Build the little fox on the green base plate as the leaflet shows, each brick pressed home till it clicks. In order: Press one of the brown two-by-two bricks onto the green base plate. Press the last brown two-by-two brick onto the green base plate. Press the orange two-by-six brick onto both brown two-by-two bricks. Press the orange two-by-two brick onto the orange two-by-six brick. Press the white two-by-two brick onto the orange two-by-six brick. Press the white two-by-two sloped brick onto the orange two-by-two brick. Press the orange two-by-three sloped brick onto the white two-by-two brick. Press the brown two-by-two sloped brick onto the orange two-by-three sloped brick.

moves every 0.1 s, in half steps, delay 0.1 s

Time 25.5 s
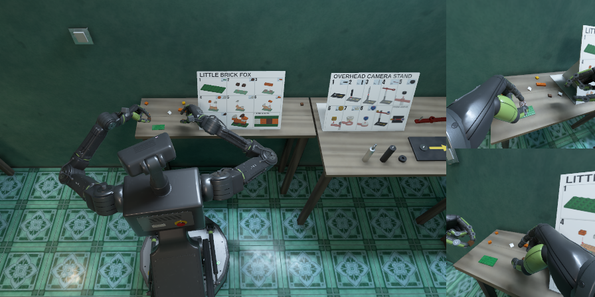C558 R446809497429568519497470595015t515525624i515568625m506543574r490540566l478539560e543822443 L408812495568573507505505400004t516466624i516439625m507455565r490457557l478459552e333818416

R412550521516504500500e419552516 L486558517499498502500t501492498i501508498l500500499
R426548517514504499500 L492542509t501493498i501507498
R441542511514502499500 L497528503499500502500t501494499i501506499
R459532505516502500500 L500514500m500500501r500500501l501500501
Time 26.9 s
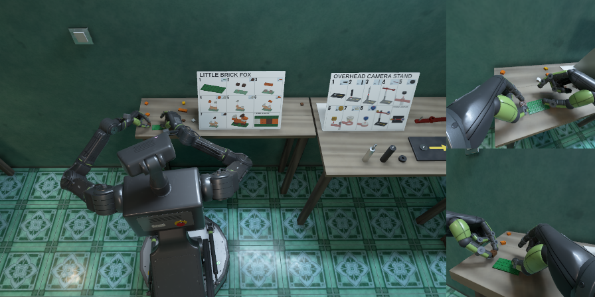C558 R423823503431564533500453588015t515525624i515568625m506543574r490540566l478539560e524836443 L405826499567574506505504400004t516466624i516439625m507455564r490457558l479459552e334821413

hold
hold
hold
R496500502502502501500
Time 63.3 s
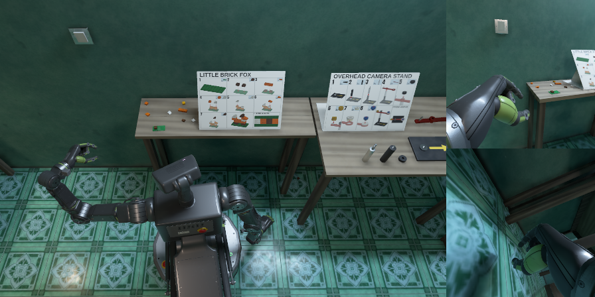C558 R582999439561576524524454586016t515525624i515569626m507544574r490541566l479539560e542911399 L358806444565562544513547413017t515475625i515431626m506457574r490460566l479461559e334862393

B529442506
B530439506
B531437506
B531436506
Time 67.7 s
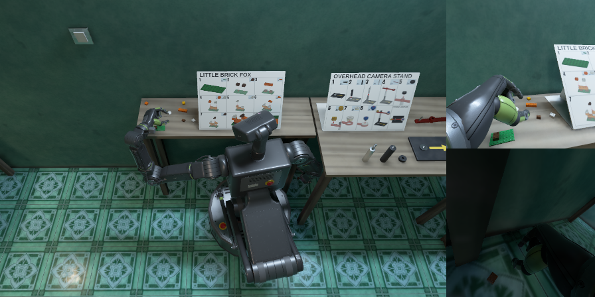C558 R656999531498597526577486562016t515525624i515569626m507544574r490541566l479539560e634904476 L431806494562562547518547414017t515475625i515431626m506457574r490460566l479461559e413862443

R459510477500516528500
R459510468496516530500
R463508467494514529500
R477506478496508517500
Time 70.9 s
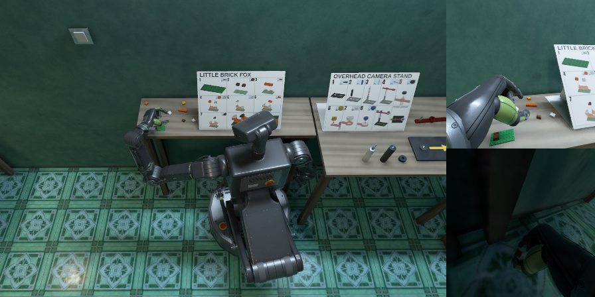C558 R642999528481596520580504560016t515525624i515569625m507544574r490541566l479539560e626907477 L431806494562562547518547414017t515475625i515431626m506457574r490460566l479461559e413862443

Rt500505500i500498501
Ri500497501
Rt500505500i500496500
Rt500504500i501494500
Rt500504500i501493500
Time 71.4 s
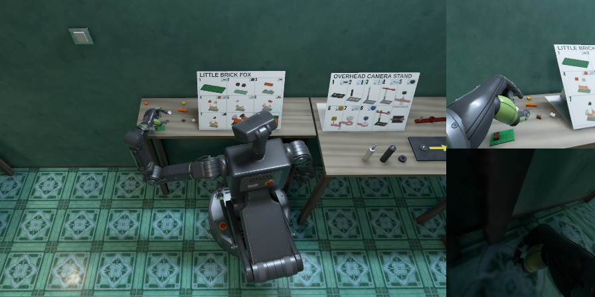C558 R642999528481596520580504560010t515530624i515566626m507543574r490541566l479539560e626907477 L431806494562562547518547414017t515475625i515431626m506457574r490460566l479461559e413862443

Rt500504500
Rt500504500i501493500
Rt499500500
Rt500505498i501492497r500500499l500500499
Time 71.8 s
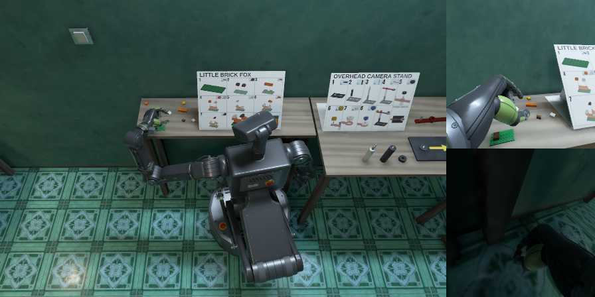C558 R642999528481596520580503560004t515534625i516562627m507543574r490541566l479539560e627907477 L431806494562562547518547414017t515475625i515431626m506457574r490460566l479461559e413862443

Rt501510496i502487495m500500497r500500497l500500498
Rt502516495i502484494l501500497
R498496499t502513496i502487496m500500497r500500497
R500492497t501511497i501489497m500500497r500500497l501501497
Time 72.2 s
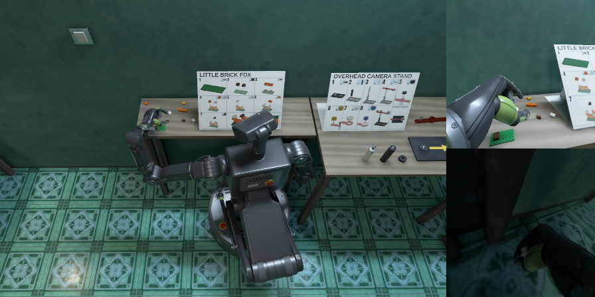C558 R642999527480596520580504560003t515534624i516559626m507544571r490541563l479539557e627907477 L431806494562562547518547414017t515475625i515431626m506457574r490460566l479461559e413862443

R505486494500506503500t501509497i501491497m500500497r500500497
R508482491502512507500t501506498i500493498m500500497r500500497l500500498
R513478482504516511500m500500497r500500497l500500498
R514478477505516512500t502507498i501494498m500500497r500501498
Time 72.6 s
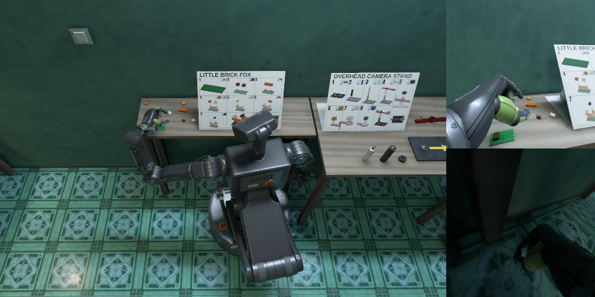C558 R643999526479595522583506555004t515533624i516559626m507544568r490540560l479540555e632905474 L431806494562562547518547414017t515475625i515431626m506457574r490460566l479461559e413862443

R510486485504510508500t502508498i501493498m500500497l500501499
Ri501494498l500501499
Rr499501499
hold
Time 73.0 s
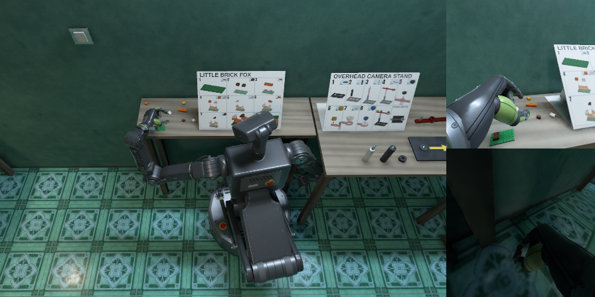C558 R644999523475594525586509551004t515533624i516560626m507544565r490541559l479541553e638902470 L431806494562562547518547414017t515475625i515431626m506457574r490460566l479461559e413862443

R503498503t501507498i501493498
R517496517502496488500
R531492531505490475500
R537490533504484470500
R542490527501484470500
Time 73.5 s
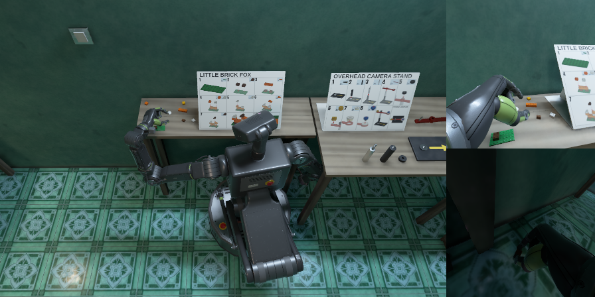C558 R648999527483595526584501553004t515533624i516560626m507544565r490542558l478541553e636903472 L431806494562562547518547414017t515475625i515431626m506457574r490460566l479461559e413862443

R544490519499484470500
R543488515497484472500t501508498i501492498
R542488509495484472500t501507498i501493498
R541488503495484472500
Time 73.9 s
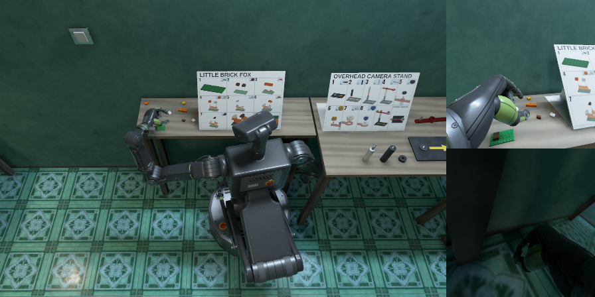C558 R659999532503597524574482564004t515534624i515560626m507544565r490542558l478541553e633904476 L431806494562562547518547414017t515475625i515431626m506457574r490460566l479461559e413862443

R541490495492484472500
R539490491492484472500
R536490488492484472500
R532490483490486474500
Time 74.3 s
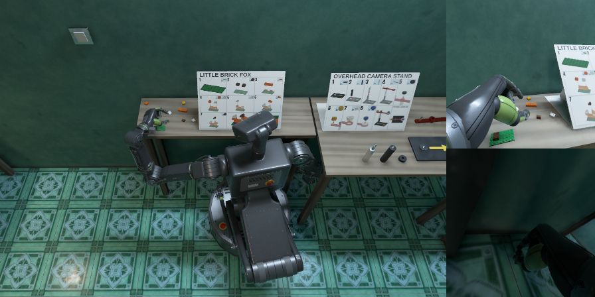C558 R667999531518596521563473573004t515533624i516560626m507544565r490542558l478541553e633904476 L431806494562562547518547414017t515475625i515431626m506457574r490460566l479461559e413862443

R531490479490486474500
R528490476490486474500
R523492472490488474500
R521492471492488475500
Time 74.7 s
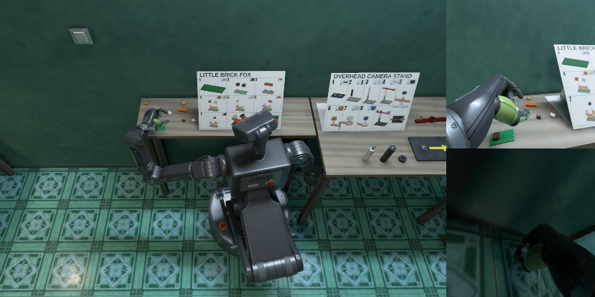C558 R674999526534592517549467581004t515533624i516560626m507544565r490542558l478541553e633904475 L431806494562562547518547414017t515475625i515431626m506457574r490460566l479461559e413862443

R514494470494488476500
R511494468494490476500
R504496467495490478500
R500498466495490481500
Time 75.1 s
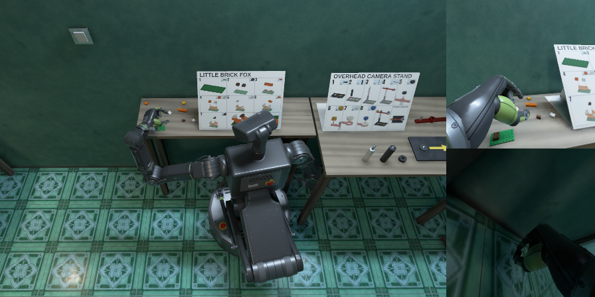C558 R679999519551584516534463587004t515533624i516560626m507544565r490542558l478541553e631906471 L431806494562562547518547414017t515475625i515431626m506457574r490460566l479461559e413862443

R493498465497490482500
R488498464498492483500
R482500469500494487500
R474502468500494490500
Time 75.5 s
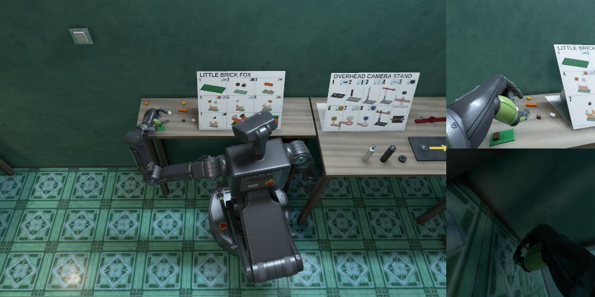C558 R678999512560578518524462589004t515533624i516560626m507544565r490542558l478541553e629908468 L431806494562562547518547414017t515475625i515431626m506457574r490460566l479461559e413862443

R467504470501494493500
R459506471504496495500
R451506475506498499500
R444508477506498502500
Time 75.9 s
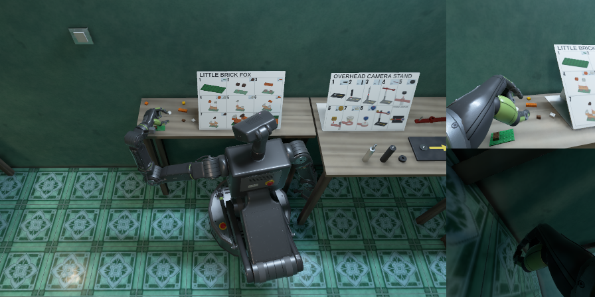C558 R671999506564574521518459589004t515533624i516560626m507544565r490542558l478541553e625910464 L431806494562562547518547414017t515475625i515431626m506457574r490460566l479461559e413862443

R436510483508498506500
R432512485508500509500
R455508491508500506500
hold
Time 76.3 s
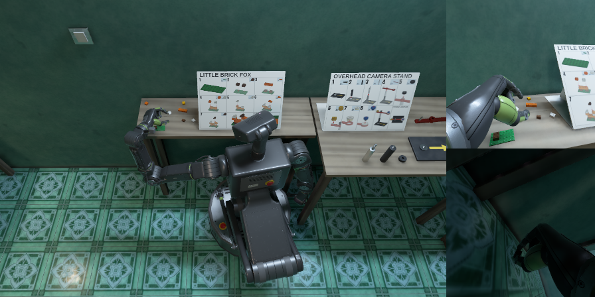C558 R658999502560575526519455587004t515533624i516560626m507544565r490542558l478541553e620911461 L431806494562562547518547414017t515475625i515431626m506457574r490460566l479461559e413862443

R499500502
hold
hold
B498503500
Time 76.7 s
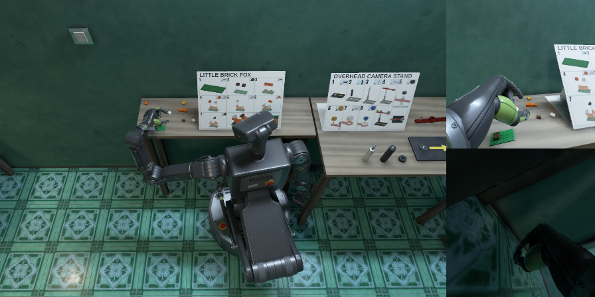C558 R656999501560575527519453586004t515533624i516560626m507544565r490542558l478541553e618912461 L431806494562562547518547414017t515475625i515431626m506457574r490460566l479461559e413862443

B495510499
B491520498
B487528497
B483536496
